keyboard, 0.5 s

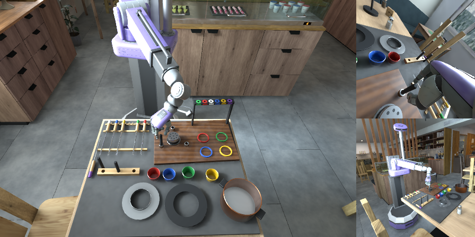R -59 722 584, -1 100 0, -82 -1 -57, 12, tips 15 26 122, 15 69 123, 6 35 86, -9 31 78, -19 32 70. Base. Camera 841, 2 72 69, 100 -3 0

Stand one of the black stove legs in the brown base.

> d11 r23 w8 middle 0 1 1
